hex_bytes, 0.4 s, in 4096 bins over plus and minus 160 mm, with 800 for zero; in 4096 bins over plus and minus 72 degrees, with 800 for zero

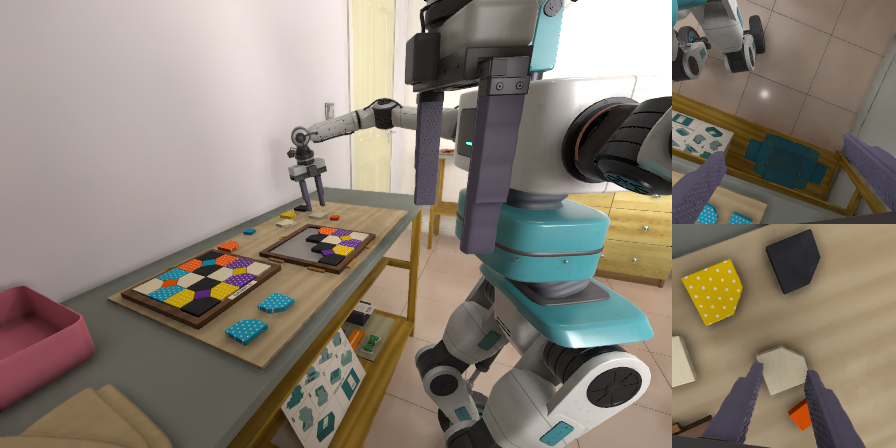R -88 322 1089, 14 99 10, 83 -17 53, 46. L 110 99 294, 0 100 0, 3 0 -100, 128. Base. Camera 1180, -1 34 94, 100 4 0

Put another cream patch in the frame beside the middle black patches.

7DE7FC809802865589A42800800800800800800000800800800
